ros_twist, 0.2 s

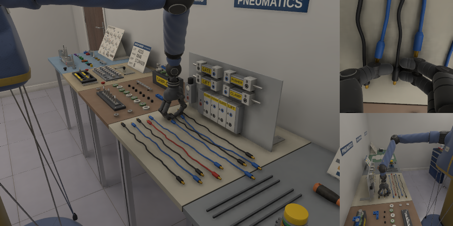R 776 -173 2, 0 5 -100, -100 6 0, 12, tips 0 -18 159, 15 16 159, -15 16 160. Base. Camera 41 -1212 639, 51 74 -43, 82 -58 -3

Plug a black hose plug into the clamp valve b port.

twist: {linear: {x: 0.000, y: 0.000, z: 0.000}, angular: {x: 0.00, y: 0.00, z: 0.00}}
gripper: {position: 0.007}
thumb: {thumb_x: 0.000, thumb_y: -0.004, thumb_z: 0.001}
index: {index_x: 0.000, index_y: -0.013, index_z: 0.000}
middle: {middle_x: 0.000, middle_y: 0.000, middle_z: 0.002}
cmd_vel: {linear: {x: 0.000, y: 0.000}, angular: {z: 0.00}}
